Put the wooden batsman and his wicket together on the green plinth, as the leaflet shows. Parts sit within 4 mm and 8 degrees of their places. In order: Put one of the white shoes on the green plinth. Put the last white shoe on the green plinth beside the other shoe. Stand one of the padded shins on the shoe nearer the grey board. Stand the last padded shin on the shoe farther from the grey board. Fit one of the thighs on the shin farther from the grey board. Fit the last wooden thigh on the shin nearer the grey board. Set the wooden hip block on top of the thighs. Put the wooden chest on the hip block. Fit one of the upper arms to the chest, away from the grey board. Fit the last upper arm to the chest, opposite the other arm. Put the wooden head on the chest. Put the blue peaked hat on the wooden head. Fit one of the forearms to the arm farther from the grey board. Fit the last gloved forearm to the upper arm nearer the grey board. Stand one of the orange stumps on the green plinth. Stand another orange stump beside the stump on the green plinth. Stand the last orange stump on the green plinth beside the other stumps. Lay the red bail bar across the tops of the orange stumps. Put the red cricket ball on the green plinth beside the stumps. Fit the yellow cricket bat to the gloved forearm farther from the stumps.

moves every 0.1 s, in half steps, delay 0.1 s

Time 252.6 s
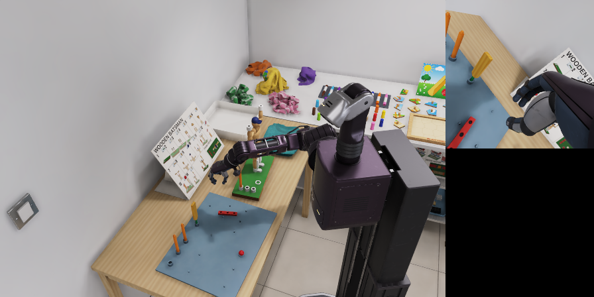C540 R473791538497600503403496523024t512521604i520558605m505558605r492534556l482533550e562748542

R421504408497514499500
R423506407497514499500
R424508409497512499500
R426508409498512501500
R423510407500512500500
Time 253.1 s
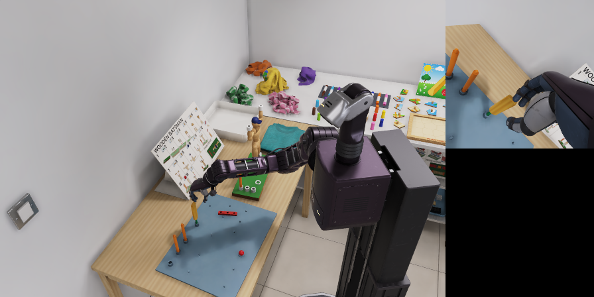C540 R454793515499600501406499534024t512521604i520558605m505558605r492534556l482533550e539758523

R426514409500512500500
R430518416497512499500
R437518424498510501500
R450518439498508501500
R463518451
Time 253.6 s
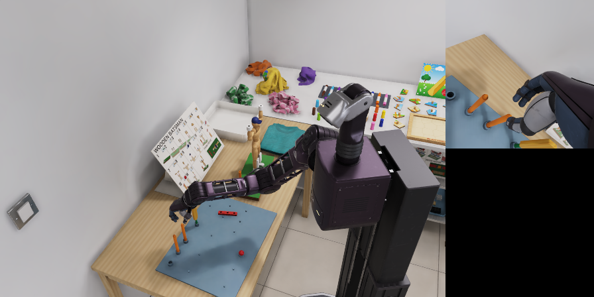C540 R437796496500600500409500543024t512521604i520558605m505558605r492534556l482533550e523759506

R480512473
R494504489
hold
R502498499500502500500
hold
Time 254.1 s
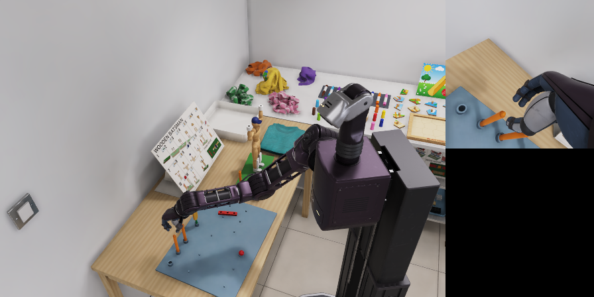C540 R432799489500600500410500544024t512521604i520558605m505558605r492534556l482533550e518757499

hold
R503518491
R503538484
R504546486
R502538493t500504500i500496500m500495500
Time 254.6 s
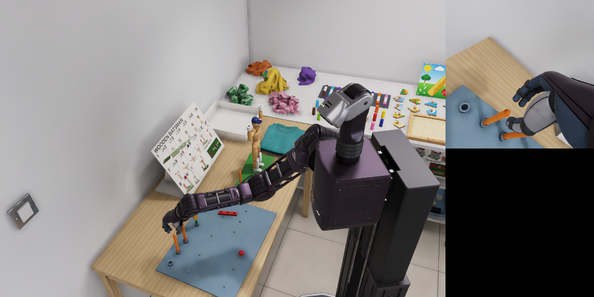C540 R432804488501600500411501545024t512521604i520558605m505558605r492534556l482533550e518758496

R501528497
R502518499i500496500
R502508499t501503499m500498499r500500499
Rt500501500m500499500r500500499
Rt501503499i500498499m500497499
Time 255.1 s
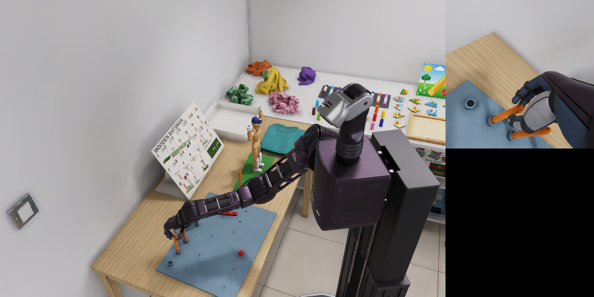C540 R432809487500600500411501545015t513526604i520553605m505553605r492534555l482533550e518758495

Rt500502501i500496500m500496500r500500501
Rm500496500r500500501
Rt500502501i500497501m500496501
Rt500504500i500496500m500496500
Rt500505500i500495500m500495500
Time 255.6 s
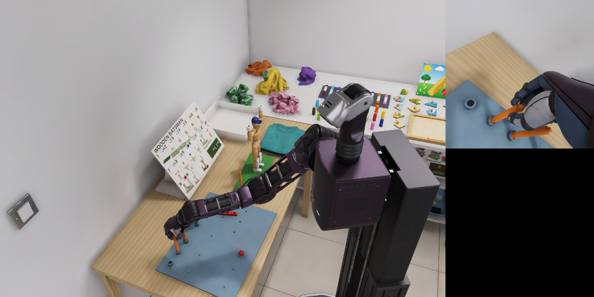C540 R432809487500600500411501545008t513528605i520549606m505548606r492533556l482533550e518758495

Rt500501500i500494500m500499500
Rt500505498i499498499m500498499r500500499
Rt501511496i499497498m499496497r500500498l500500499
Rt502515494i498496497m499494496r500500497l501500498
Rt501511497m500496498
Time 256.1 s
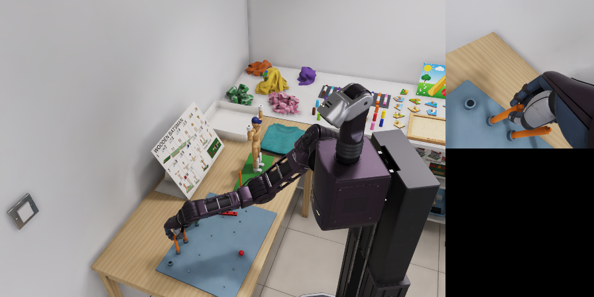C540 R432809487500600500411501545004t513530604i520548605m505546605r492533554l482533549e518758495

Ri499494498m500496498r500500497l501500498
Rl500500498
Rm500495498r500500498
Rt500511496i498493497r500500498l500500498
Rr500500498
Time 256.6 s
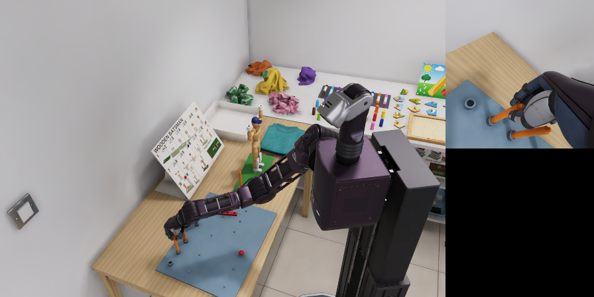C540 R432809487500600500411501545004t513531604i520548605m505546605r492533551l482533546e518758495

Rr500500498l500501498
Rt500512496r500501498
Rl500501498
R504498499i499492498
Rr500501499l500501499
Rt500513495i498492497m500494497
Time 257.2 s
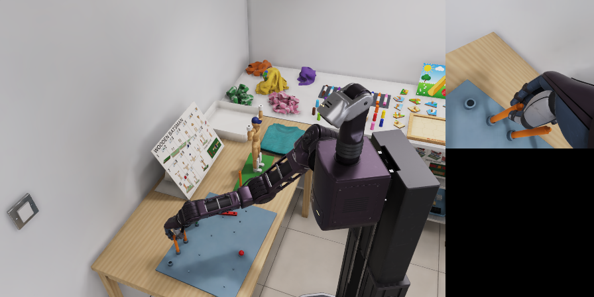C540 R432809487500600500411500545004t513531604i521548606m505546605r492534548l482535543e519758496

R502498499
Rm499494497r500501499
Rt500514495i498492497
R501488497
R501468497
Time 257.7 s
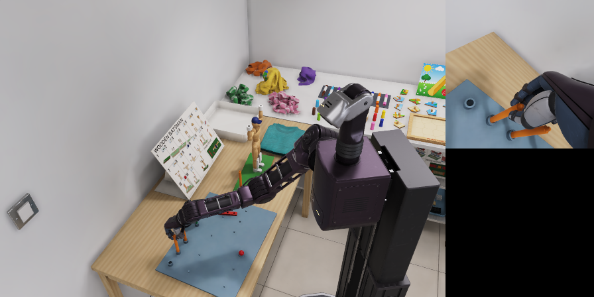C540 R432809488500600500411500545003t513531604i520548605m505546605r492536547l482535543e519758496

R520458496501502502500
R551464489500506500500
R578474493500510500500e557530525
R580480505500514500500e564534510
R578484520500518500500e580550448
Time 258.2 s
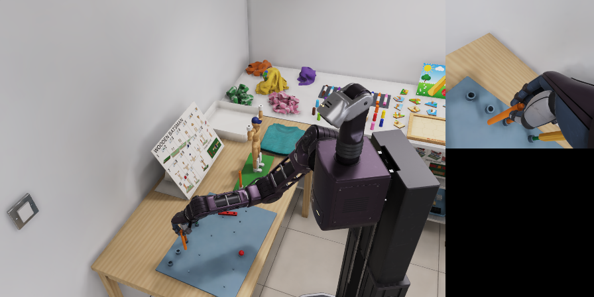C540 R444801487499600500414500550003t513531604i520548605m505546605r492536547l482535543e529764500

R582488538500522500500e589554393
R592492556501526497500e589540386
R599494570503528497500e575524410
R597494577503530497500e563514435
R590494582502530499500e551508456
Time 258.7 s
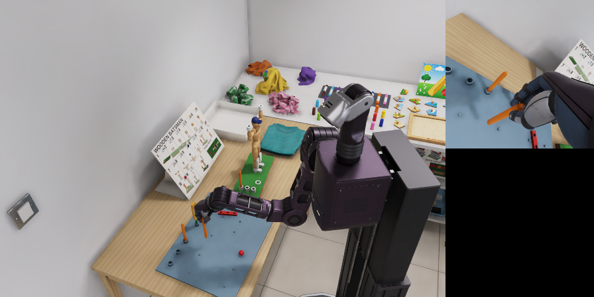C540 R466798502499600499426500568003t513531604i520548605m505546605r492536547l482535543e549773478

R586494583502530499500e540504468
R583494584501528497500e531502479
R579494587501528497500e521500487
R576494591501528497500e513500496
R572496590502528499500e505502503
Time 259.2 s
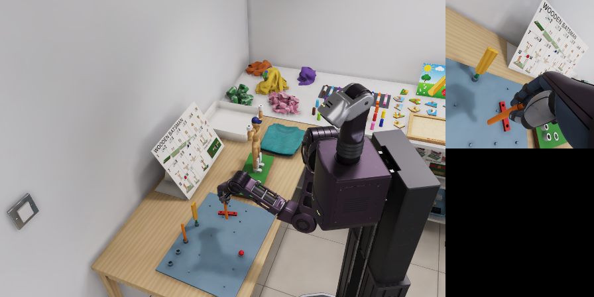C540 R487796524500600499445501584003t513531604i520548605m505546605r492536547l482535543e556773474

R569496595502530499500e495502510
R566496596502528499500e487500519
R562494599501528497500e480500528
R559496601501528497500i498491496e477500539
R549496598502528499500e478498547
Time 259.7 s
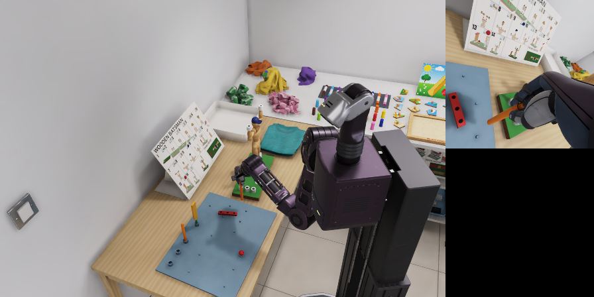C540 R503795549500600499467501594003t512531604i520548605m505546605r492536547l482535543e553773479

R541498594502526499500e480496555
R533498582502520499500
R523498564502512499500
R513498540502508499500
hold
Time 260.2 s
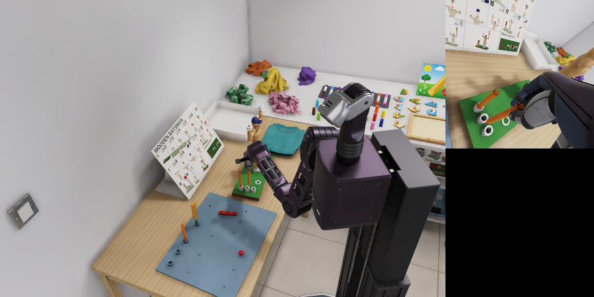C540 R510795568500600500482500598003t512531604i519548605m505546605r492536547l482535543e550773491

R500498500
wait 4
R499500498
hold
R499500498
hold
hold
R492504494
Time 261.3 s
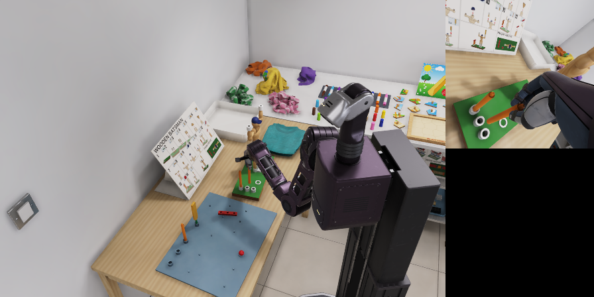C540 R510795568500600500483500598003t512531604i519548605m505546605r492536547l482535543e549772491

R482510491502498499500
R482516489
R487520492502498499500
R494518496502500499500
R497512499
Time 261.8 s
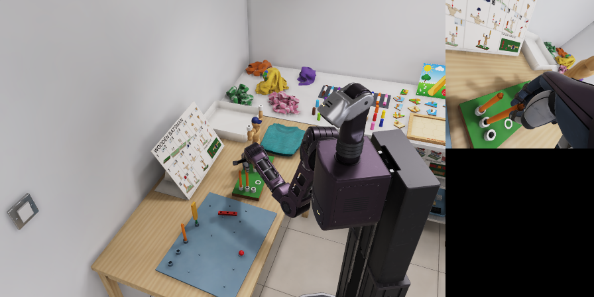C540 R507798567501600501482499598003t512531604i519548605m505546605r492536547l482535543e549772490

R499508498
R499508498
R501508497
R501506497
R501506497
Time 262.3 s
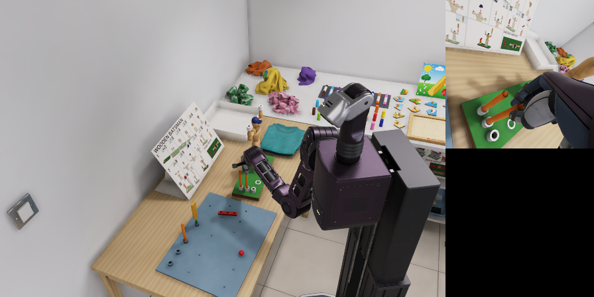C540 R507801567501600501482499598003t512531604i519548605m505546605r492536547l482535543e549773489

R499508498
hold
hold
hold
R501504497
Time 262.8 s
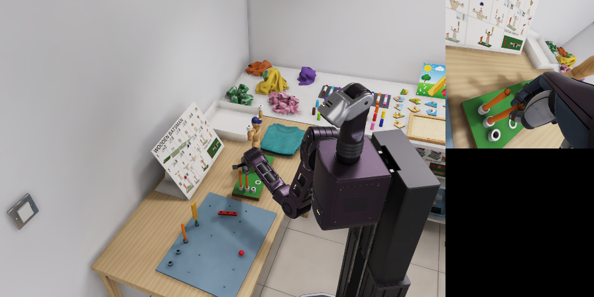C540 R507803567501600502482499598003t512531604i519548605m505546605r492536547l482535543e549773489

R501510497
R499514498
R499512498t500510497i499493498m500496499
Rt500503499i500498499m500498499
Rt500499500i500501500m500501500
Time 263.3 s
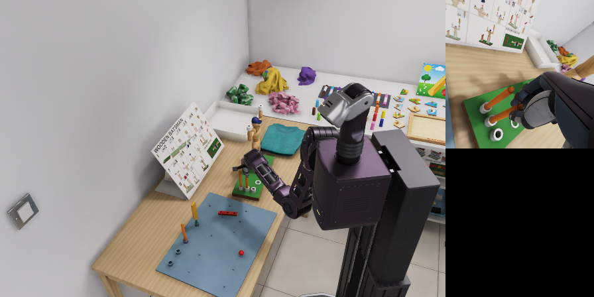C540 R507805567501600502482499598004t512531604i520548605m505546605r492536547l482535543e550773489

Rt500497500i500503500m500503500
R500500500t500495500i500505500m500505500
Rt500493500i500507500m500510500r500500503l501498502
Rt500495500i500505500m500507500r500499503l500499502
Rr500498506l500498505
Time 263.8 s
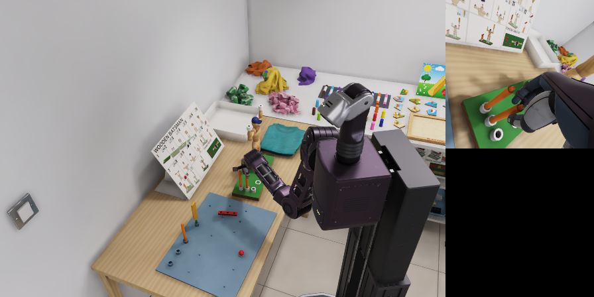C540 R507805567501600501482499598019t512523604i520555605m505555605r492535549l482534544e550773489

R501496497m501501500r500500504l500500503
R501478497r500500503l500500502
R498458494r500500502l500500501
R484440484500496500500l500500501
R469436470500492500500t500498500i500502500m500503500r500499502l501499502
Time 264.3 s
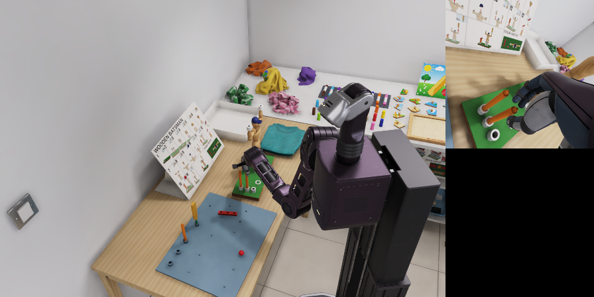C540 R506798566501600501481499598020t512523604i520556605m506556605r492534554l482533548e548772489

R448444452500480500500e456490475
R432458436500468500500m500502500l500500501e443486456
R424470428500460500500l500500501e448484452
R423478426500460500500e462486460
R423484426498460501500e473488469
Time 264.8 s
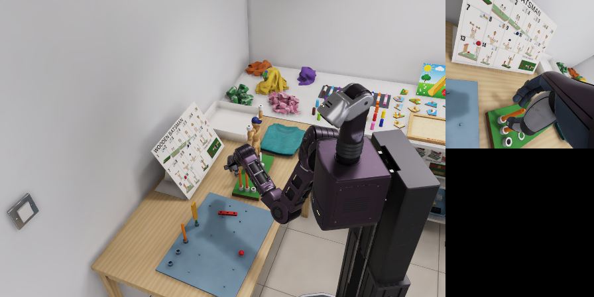C540 R490788551500600502456499590024t512521604i520558605m506558605r492533555l482533550e537769479

R421490425498460501500
R421494425498460501500
R421496425500460500500e492496494
R421500425500460500500e499500509
R423504426498460501500e502502527
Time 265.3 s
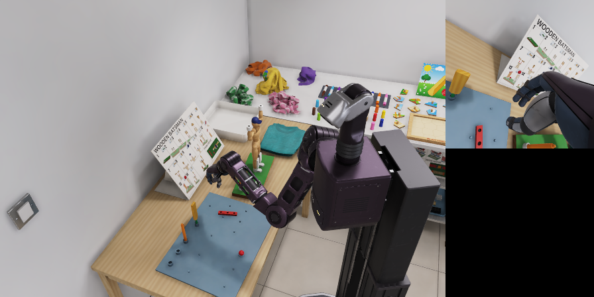C540 R469787532500600501428499569024t512521604i520558605m506558605r492533555l482533550e534768476

R423508426498460501500e505504540
R423512426498460501500e500502551
R426520428498460501500e489496537
R426524428498460501500e475488521
R429528431499462503500e474486523
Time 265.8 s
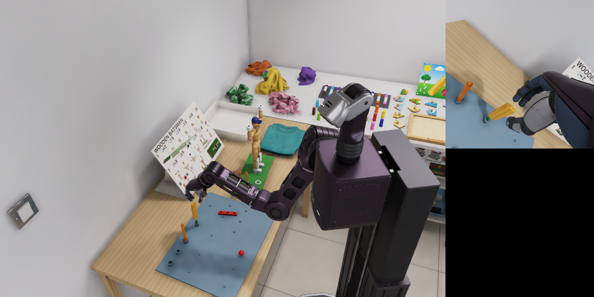C540 R450791514501600501408501540024t512521604i520558605m506558605r492533555l482533550e531767484

R436532439499466503500e478488537
R451536453498474501500e482490542
R466534467498484501500e485490532
R482522483499492503500
hold
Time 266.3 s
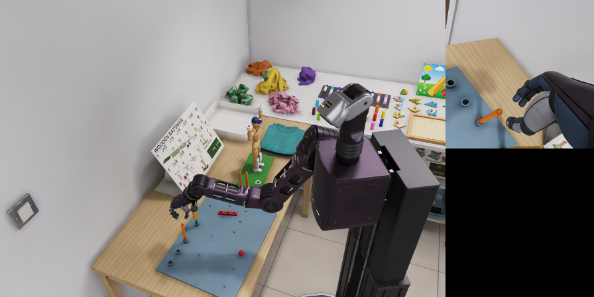C540 R438799503501600500402501521024t512521604i520558605m506558605r492533555l482533550e527764491

hold
hold
hold
hold
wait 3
R503518491e505502509
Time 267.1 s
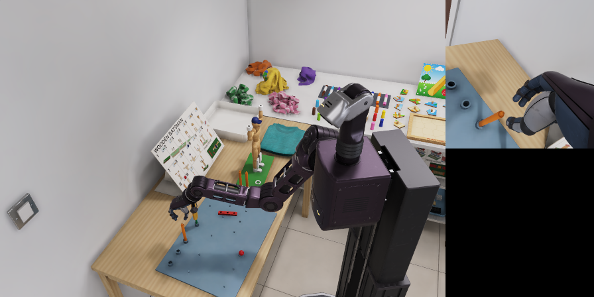C540 R438799503500600500402500521024t512521604i520558605m506558605r492533555l482533550e527764492

R505538484e509504516
R504546486e509502522
R503538495t500505500i500495500m500495500e506498523
R502528499e502498520
R502518499500498500500t501502500i500499500m500499500e501498516
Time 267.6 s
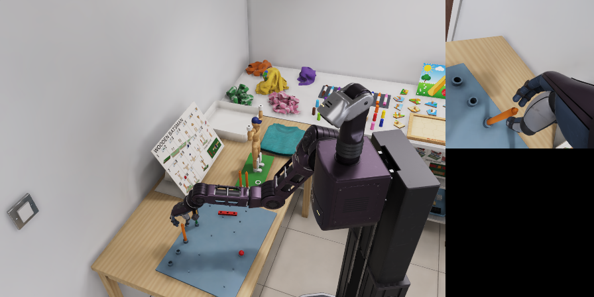C540 R439808501500600500402500521020t512523604i520556605m506556605r492533555l482533550e529764496

Rt501507498i500497499m500497499r500501499l500500499
Rt500502500i500498500m500498500r499500500l500500499
Rt501507498i500495499m500495499r500500499
Rt500501501i500496500m500496500r500500501l500500501
Rt500502501i500496500m500496500
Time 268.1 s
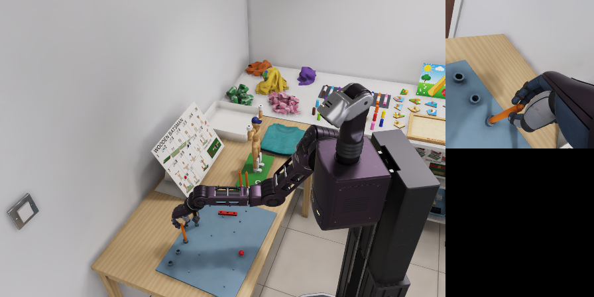C540 R439809501500600500402500520009t513529603i520551605m506551605r492534555l482533549e529764497

Rt499496501m500496501
Ri500496500m500496500
Rt500497500i500496500m500501500
Ri500496500m500502500
Ri500495500
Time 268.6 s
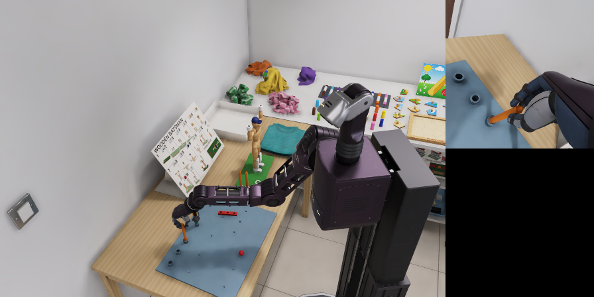C540 R439809501500600500402500520009t512526605i520546605m506548605r492534556l482533550e529764497

Rt500506499i499499499m500496499r500500499l500500499
Rt501511497i499497498m499493498r500500498l501500498
Rt500505500i500499500m500495500r499500500l501500500
Rt500504499i500498500m500498499
Rt500509497i499495499m500496497r500500499l500500499
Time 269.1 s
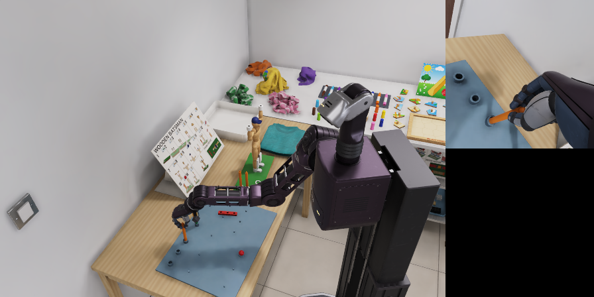C540 R439809501500600500402500520005t513528605i520543605m505547606r491534555l482533549e529764497

Rt501515494i498493497m499493495r500500497
Rl501500498
Rt499508497i499497499m499493497r500500498l501500498
Rt499507498i500499500r500500498
Rr500500498l500500498
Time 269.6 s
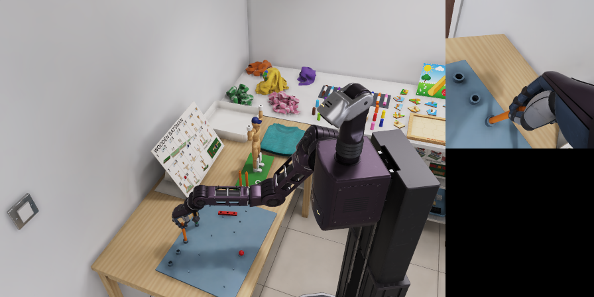C540 R439809501500600500402500520001t514531603i519540604m505548605r492534552l483533547e529764497

Rr500500498l500500498
hold
R501496497t498508498r500500498l500501498
R501480497
R507462496
R531460486500498500500r500501499l500501499
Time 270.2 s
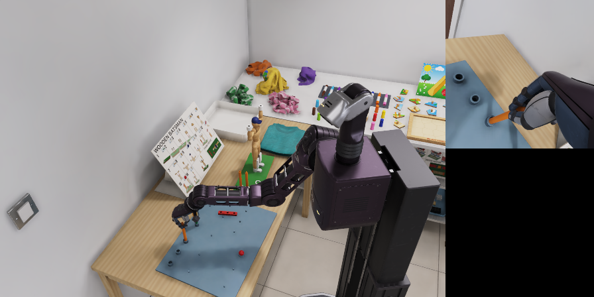C540 R439807501500600500402500520001t513530604i519540604m504548605r492533549l482534544e529764498

R560468478500494500500
R587476488500484500500t498509496i499498499m500492496r500501499l500501499
R601480511500474500500t498511496i499497499m500491496r500501499
R606484534499470498500t498512495m500490495
R602486548499468498500t498511496i499496498r500501499
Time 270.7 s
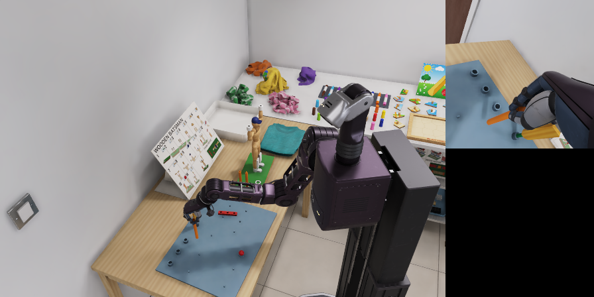C540 R457800501500600500400500507001t513531604i519539604m504548605r492535548l482535543e548769506

R597488557499468498500i499495498
R592490562499468498500r500501499
R590490567499468498500
R585492573500468500500
R583492578500468500500
